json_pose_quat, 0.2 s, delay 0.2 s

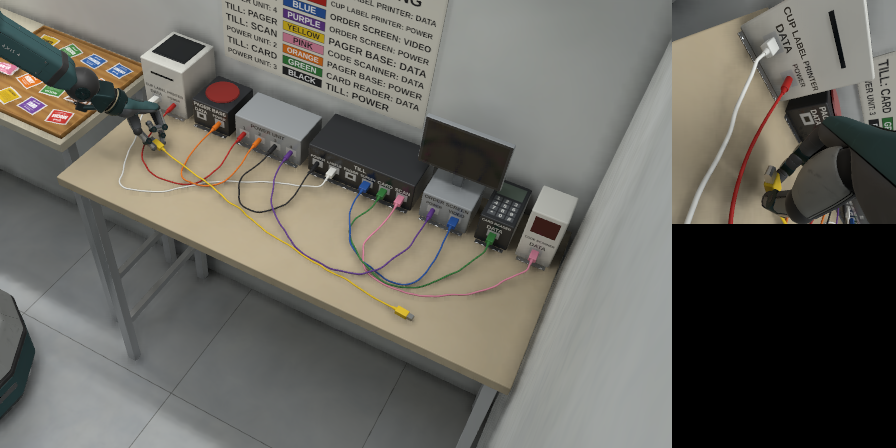R 574 514 885, 46 -10 -88, 21 98 0, 5, tips 15 32 125, 15 60 126, 6 44 66. Base. Camera 1504 -458 2039, -27 62 -74, 88 47 6
{"arm": {"position": [0.574, 0.514, 0.885], "rotation": [0.241, 0.103, 0.965, -0.025], "gripper": 0.005, "thumb": [0.015, 0.032, 0.125], "index": [0.015, 0.060, 0.126], "middle": [0.006, 0.044, 0.066]}, "base": [0.000, 0.000, 0.000]}

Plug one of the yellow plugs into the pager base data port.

{"arm": {"position": [0.574, 0.515, 0.874], "rotation": [0.240, 0.101, 0.965, -0.024], "gripper": 0.000, "thumb": [0.016, 0.038, 0.123], "index": [0.016, 0.053, 0.125], "middle": [0.006, 0.044, 0.067]}}
